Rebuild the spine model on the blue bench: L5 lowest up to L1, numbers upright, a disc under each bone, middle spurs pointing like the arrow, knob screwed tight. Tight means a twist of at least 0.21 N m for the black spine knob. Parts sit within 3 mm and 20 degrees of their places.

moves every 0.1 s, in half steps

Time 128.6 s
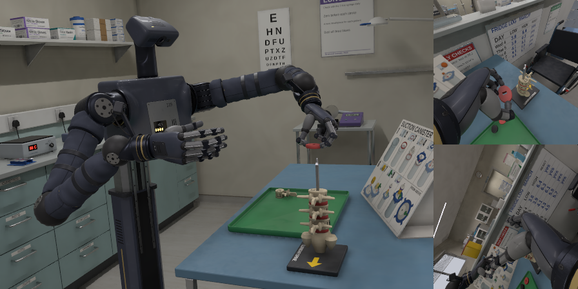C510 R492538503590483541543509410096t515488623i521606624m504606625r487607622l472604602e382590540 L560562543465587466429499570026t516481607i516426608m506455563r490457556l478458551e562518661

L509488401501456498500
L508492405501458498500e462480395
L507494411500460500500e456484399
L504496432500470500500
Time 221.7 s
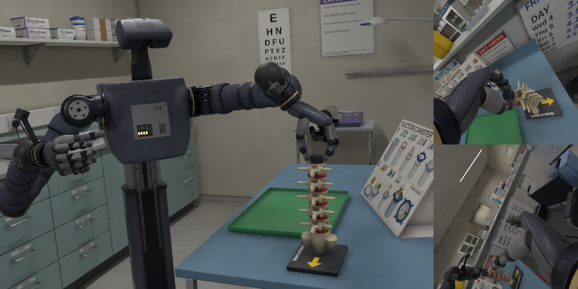C510 R430538490598483502504509400096t515488623i521606624m504606625r487607622l472604602e343590567 L556560516500600500402500518026t515475625i524434626m506433625r490460566l478461559e552526599

L499500502502506501500t501489498i499503499m500502499r500500497l501499498
L500500500502540501500t501486497i499504498m500504498
L500500500500576500500t501488497i499505498r500500497l501499497
L502500501499594502500t501488497i499506498m500505498r500500497
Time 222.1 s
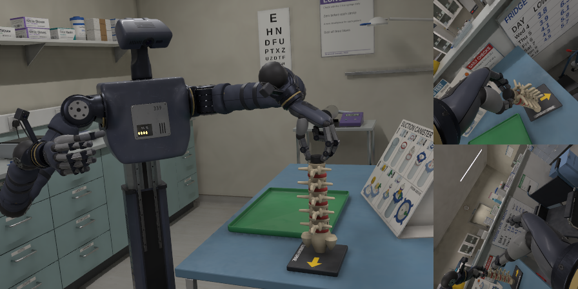C510 R430538490598483502504509400096t515488623i521606624m504606625r487607622l472604602e343590567 L556561517500600501415500553023t515472624i523434625m506433625r490460563l479460556e556528604

L502498501499598502500r500500497l500500498e541508565
L502498501499598502500r500500497l500500498
L500498500499598502500t499488497r500500497l500500498
L500500500499600502500
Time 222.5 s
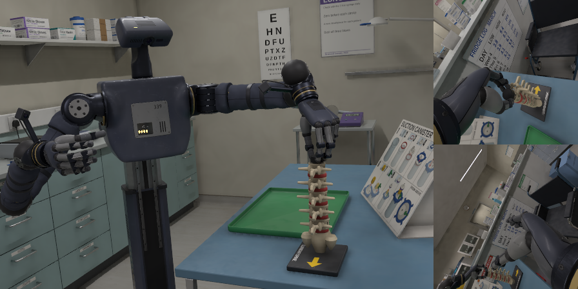C510 R431538490598483502504509400096t515488623i521606624m504606625r487607622l472604602e343590568 L556561517500600502471499596023t516472624i523434625m506434625r490460559l479460554e563530616

L501500498499600502500i500506499r500499497l500499498
L501500498499598502500
L501500498499598502500
L501500498499598502500r499499499l500499498
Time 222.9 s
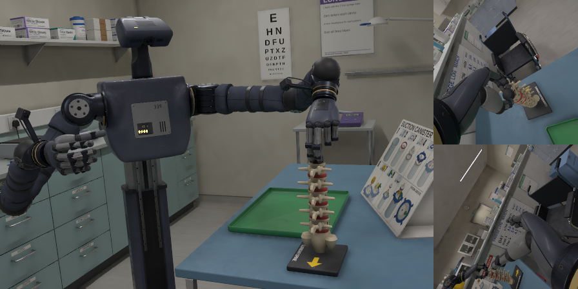C510 R431538490598483502504509400096t515488623i521606624m504606625r487607622l472604602e343590568 L556560517500600501542499591023t516472624i524434625m506434624r490459557l478459552e562533613

L498500499499592502500t499491498i499504499m500503499l500499499
L498500499500560500500t500497500i500501500m500501500r500499500l500500501
Lt500501500i500499500m500499500r501501501l500501501
Lt500502500i500498500m500497500
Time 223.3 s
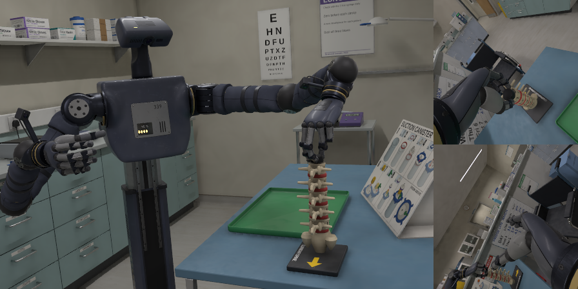C510 R431538490598483502504509400096t515488623i521606624m504606625r487607622l472604602e343590568 L556560516500600500571500570026t516474625i524434625m506433625r491459557l478459552e556532604

Lt499502500i500496500m500496500
L500500500500500500500t500503500i500496500m500496500
Lm500498500
Li500498500r500500502l500500502
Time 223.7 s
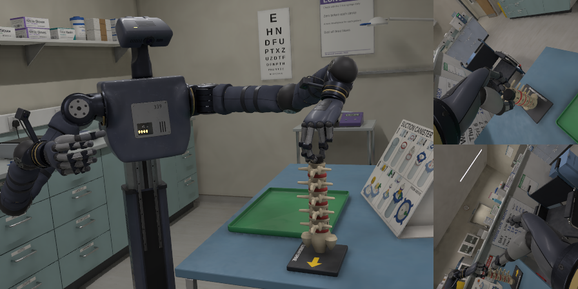C510 R431538490598483502504509400096t515488623i521606624m504606625r487607622l472604602e343590568 L556560516500600500571500570033t516477625i524429625m507429625r491459558l478459552e556532604

Lt499501500r500502503l500500503
Lm500499501r499500505l500501503
Lr499500504l500500503
hold
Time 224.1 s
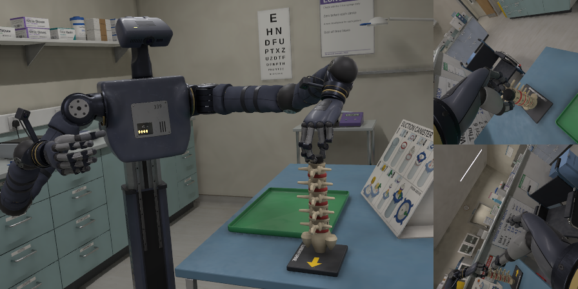C510 R431538490598483502504509400096t515488623i521606624m504606625r487607622l472604602e343590568 L556560516500600500571500570034t515478625i524429625m507428625r490460563l478460556e556532604

Lr500500502l501500502
Li499500500r500500502
Lr500500502
L500500500500494500500r500500502l500500501
L500500500500460500500l500501501e526500536
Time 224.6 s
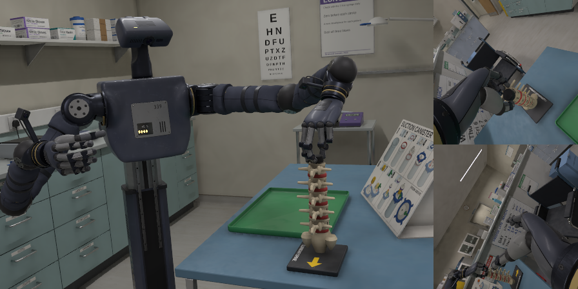C510 R431538490598483502504509400096t515488623i521606624m504606625r487607622l472604602e343590568 L556560516500600501567499574034t515478625i523429625m507428626r490460566l478460558e557533604

L502500501500422500500
L500498504500404500500l500501501
L498498504500402500500
L496498498498402499500
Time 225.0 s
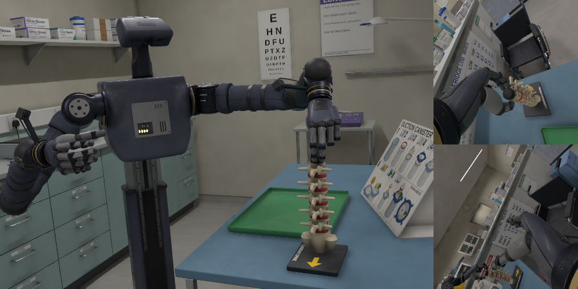C510 R431538491598483502504509400096t515488623i521606624m504606625r487607622l472604602e343590568 L556560517500600501505499600034t515478625i523429625m507428626r490460566l478461559e563532616

L497500497498402499500
L498500499499402502500e493478486
L500500500499402502500
L500498500500400500500
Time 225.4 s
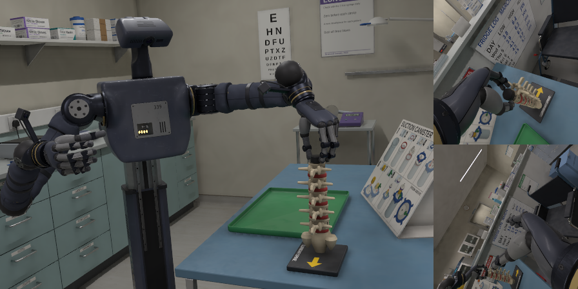C510 R431538490598483502504509400096t515488623i521606624m504606625r487607622l472604602e343590568 L556561517499600501445499583034t515478625i523429625m507428626r490460566l478461559e562529614

L498498499501400498500t500494500i500504500m500505500
L499500497501400498500i500505500m500506500e453484428
L498500499503408499500t500494500i500505500m500506500
L499500502503442499500t500499500i500505500m500505500
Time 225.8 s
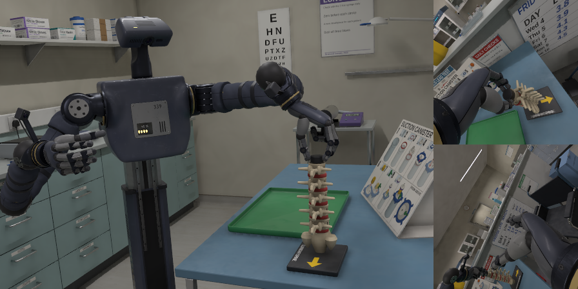C510 R430538490598483502504509400096t515488623i521606624m504606625r487607622l472604602e343590568 L556560516500600500404500527026t514474625i523433625m507433626r490460566l478461559e554526601

L499500502502478501500t501494499i500501500m500502499l501500500
Lt501490498i500503499m499504498r500499498l501500498
L499500502500506500500t502486496i499503498m499505497r500500497
L500500500500540500500l501500497
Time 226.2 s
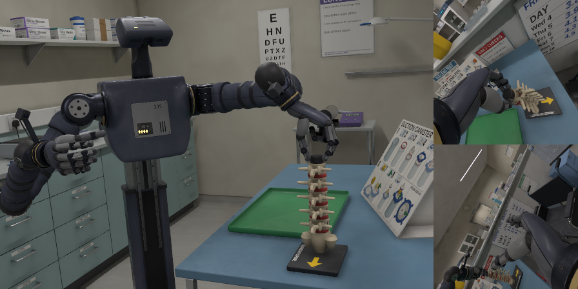C510 R431538490598483502504509400096t515488623i521606624m504606625r487607622l472604602e343590568 L556561516500600500403500523023t515472625i523434625m506434625r490460564l479461557e552526599

L502500501500576500500t501487497i499506499m500507498r500500497
L504498502500594500500r500500497l501500498e547506567
L502498501499598502500r500500497l500500498
L500500500499600502500m500505498r500500497l500500498
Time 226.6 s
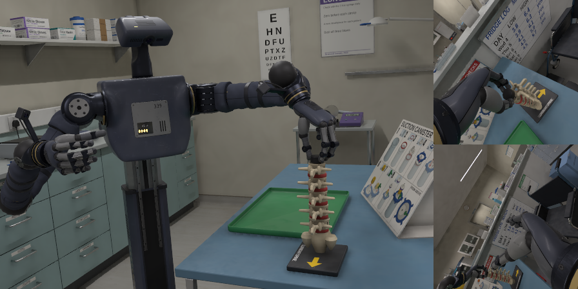C510 R431538490598483502504509400096t515488623i521606624m504606625r487607622l472604602e343589568 L556561517500600501432499573023t516472625i524434625m506435625r490460561l479461555e561528611

L500500500500600500500
L501500498500600500500t499487496r500499497l500499498
L501500498499598502500
L501500498499596502500
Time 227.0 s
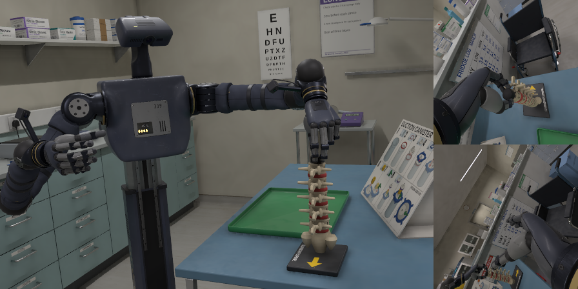C510 R431538490598483502504509400096t515488623i521606624m504606625r487607622l472604602e343589568 L556561517500600501498499600023t515472625i524434625m506435625r490460558l479460553e564532617

L501500498499596502500r500499499l500499499
L501500498499596502500
L500500500499592502500t499490498i499505499m500504499
L498500499499562502500t499496499i500502499m500502499
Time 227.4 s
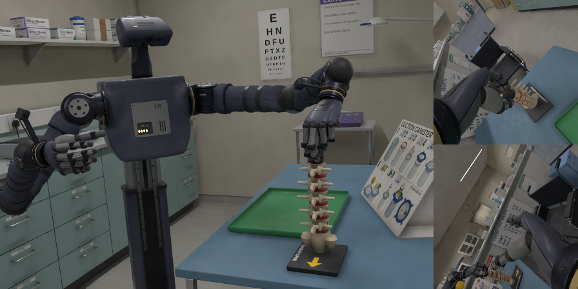C510 R431538490598483502504509400096t515488623i521606624m504606625r487607622l472604602e343589568 L556561516500600500567500574023t515473625i524434626m506435625r490459557l478459552e559533607

L498500499502526501500t500501500i500499500m500499500r500501500l500501501
Lt500501500i500497500m500498500
Lt500503500i500496500m500496500
Lt500504500i500496500m500496500
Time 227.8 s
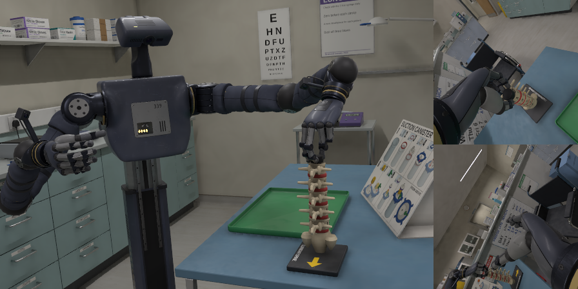C510 R431538490598483502504509400096t515488623i521606624m504606625r487607622l472604602e343589568 L556561516500600500571500571029t515476625i524431625m506432625r491460557l478460553e556532604

Lt500504500i500496500m500495500r500500502l500500502
Lm500497500r499499505l500500503
Lr500500505
hold
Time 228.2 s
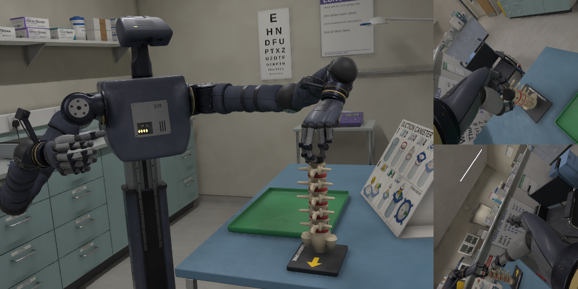C510 R431538490598483502504509400096t515488623i521606624m504606625r487607622l472604602e343589568 L556561516500600501571500571036t515479625i524428625m506428625r490459562l478460555e556532604

Lr500500502l500500502
Lr500500502
hold
Lr500500502l501500502
Lr500500502l501501503
L500500500500496500500t500499500l501501502
L502500501500464500500e524502535
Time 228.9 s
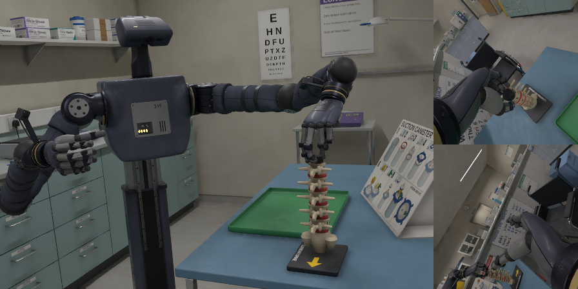C510 R431538490598483502504509400096t515488623i521606624m504606625r487607622l472604602e343589568 L556561516500600501568499573035t515478625i524428625m506428625r490460566l479461559e557532604

L502500501500426500500
L501498503498408499500
L499496502497406501500
L497498501497406501500e516482533
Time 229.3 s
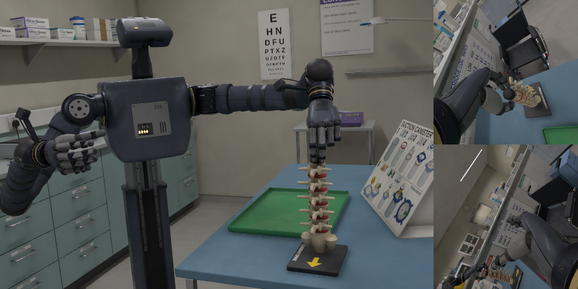C510 R431538490598483502504509400096t515488623i521606624m504606625r487607622l472604602e343590568 L557561517500600501508499600035t515478625i524428625m506428625r490460566l479461559e563532616

L496500498499406502500
L498500499499404502500
L498500499500404500500
L500500500500402500500
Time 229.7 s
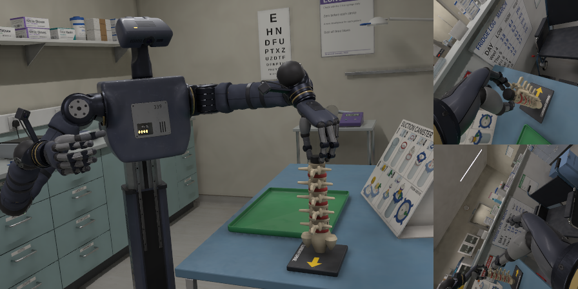C510 R431538490598483502504509400096t515488623i521606624m504606625r487607622l472604602e343590568 L556561517499600500449500586035t515478625i524428625m506428625r490460566l479461559e563529615

L499498497500400500500t500497500i500502500m501501500e465478441
L499500497502400501500t500494500i500505500m501504500
L498498499503402499500i500505500
L499500502503430499500t500499500i500505500m500505500
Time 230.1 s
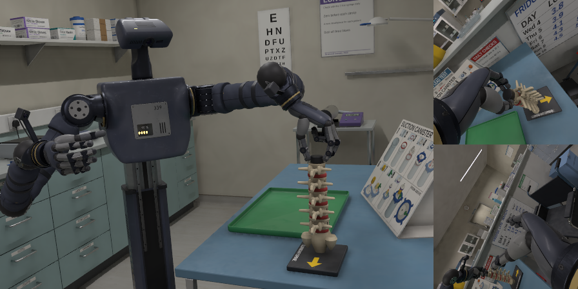C510 R430538490598483502504509400096t515488623i521606624m504606625r487607622l472604602e343590567 L556561516500600499403500524027t515474625i524433625m507432625r490460566l479461559e555525602

L499500502503468499500i500505500m500505500
L501500503502492501500t500497499i500501500m499500500
Lt501492498i500502499m500501499r500500499l500500499
L500500500500530500500t501487497i499503498m500502498r500500497l500500497
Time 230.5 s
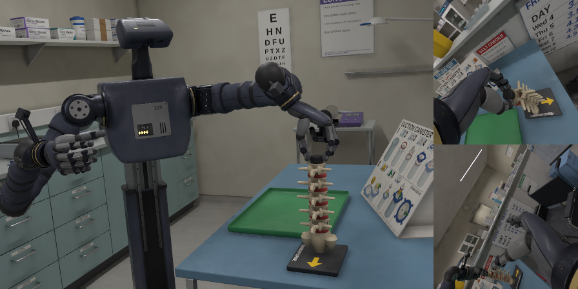C510 R431538490598483502504509400096t515488623i521606624m504606625r487607622l472604602e343590567 L556561516500600500402500520025t515474624i524434625m506433625r490460565l479461559e552525599

L500500500500568500500t501486497i499505499m500504499l501500497e540500553
L502500501500592500500t500488497i499505499m500504499r500500497
L504500502500598500500r500500497l501499498
L504500502500600500500m500504498l500500498
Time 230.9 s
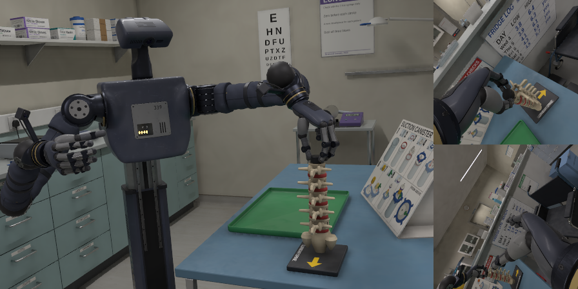C510 R431538490598483502504509400096t515488623i521606624m504606625r487607622l472604602e343590567 L556561517500600500435500576023t516472624i523434625m506434625r491460562l479460556e560527610

L502500501499600502500r500500497l500500498
L503500499499598502500r500500497l500500498
L503500499499596502500e509514515
L503500499498594499500t499489497r499499497l500499498
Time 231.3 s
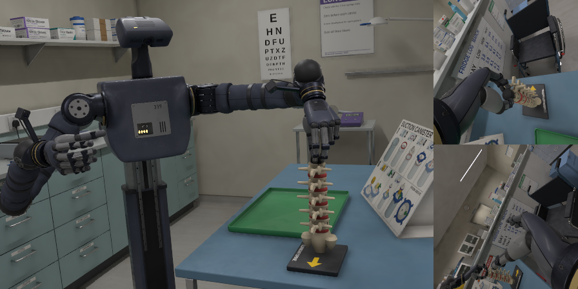C510 R431538490598483502504509400096t515488623i521606624m504606625r487607622l472604602e343590568 L556561517500600501500499600023t516472624i523434625m506434624r491460559l479460553e564530618

L503500499497594501500
L503502499499596502500
L503502497500598500500t498489497r500499499l500499499
L501500498499578502500t499495499i500503500m500502500
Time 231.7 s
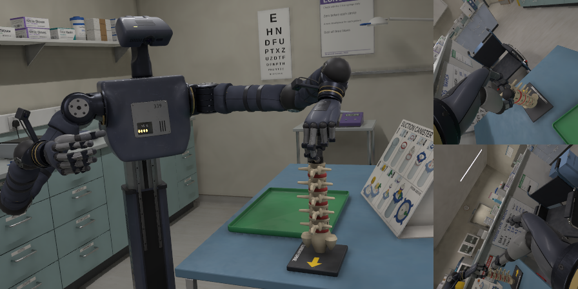C510 R431538490598483502504509400096t515488623i521606624m504606625r487607622l472604602e343589568 L556561517500600500564500577023t516472624i524434625m506434624r490459557l478459552e560532609

L501500498499538502500t499500500i500501500m500501500r500500501l500500501
Lt500502500i500499500m500498500r500501501l500501501
L500500500500502500500t499502500i500497500m500497500
Lt499503500i500496500m500496500
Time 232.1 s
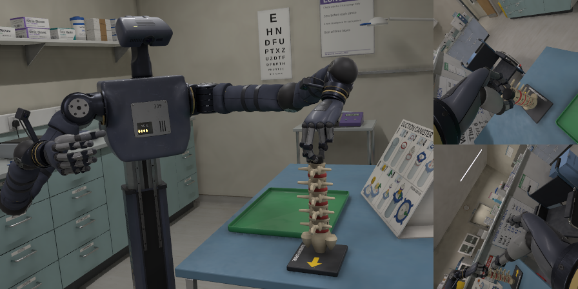C510 R431538490598483502504509400096t515488623i521606624m504606625r487607622l472604602e343589568 L556561517500600500571500570028t516475624i524432626m507431625r490460558l478460552e557532605

hold
Lt500503500i500497500m500499500r500500502l501500502
Lt499502500m500499501r500500504
Lr500501504l501501505
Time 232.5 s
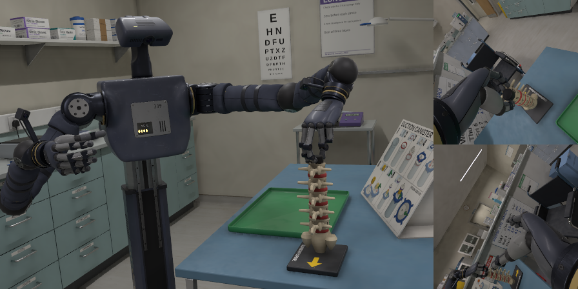C510 R431538490598483502504509400096t515488623i521606624m504606625r487607622l472604602e343589568 L556561516500600500571500570033t516477624i524429626m507429625r490460560l479460554e557532605

Lr500502503l500501504
Lr500500502l500501504
Lr500500502l500500502
L500500500l500500502
Lr500500502
hold
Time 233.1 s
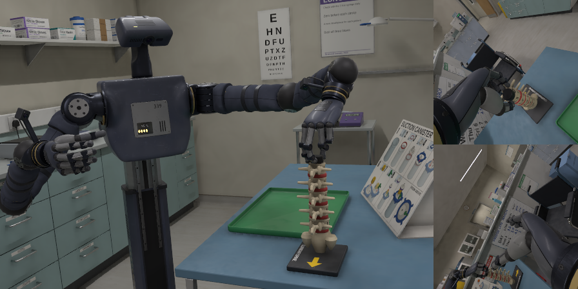C510 R431538490598483502504509400096t515488623i521606624m504606625r487607622l472604602e343589568 L556561516500600500571500570035t515478625i524428626m507429626r490461564l478461559e557532605

L500500500500478500500
L500500500500440500500r500499501e534502555
L501498503500412500500
L500498504500406500500
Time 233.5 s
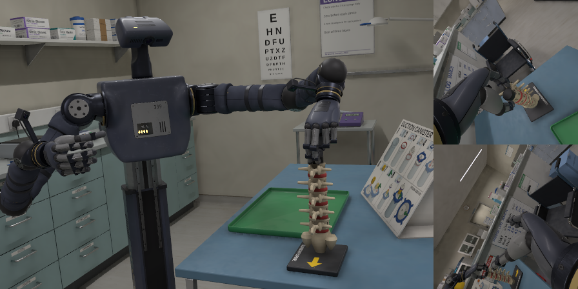C510 R431538490598483502504509400096t515488623i521606624m504606625r487607622l472604602e343590568 L556561516500600501540499592035t515478625i524428626m507429626r490460566l478461560e562532613

L499496502500406500500
L498500499500406500500
L497500497498406499500
L498500499500404500500e488478477
